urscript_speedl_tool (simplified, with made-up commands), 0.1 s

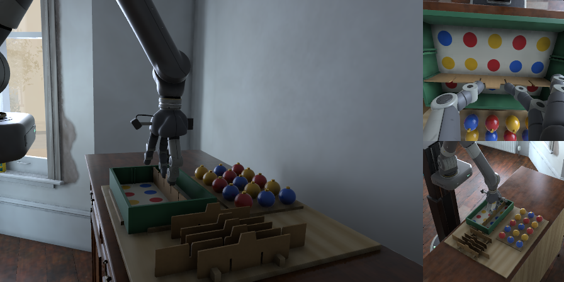R -107 236 821, -1 100 0, -42 -1 91, 43, tips 0 -33 176, 30 118 163, 0 33 178, -30 118 163. Base. Camera 1277, 1 17 99, 100 -5 0

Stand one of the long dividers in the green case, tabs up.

speedl(in_tool([0.000, 0.000, -0.010, 0.00, 0.00, 0.00]), a=5)
rq_move(184)
set_thumb([0.000, 0.000, 0.000])
set_index([0.000, 0.000, 0.000])
set_middle([0.000, 0.000, 0.000])
set_ring([0.000, 0.000, 0.000])
set_base([0.000, 0.000, 0.00])
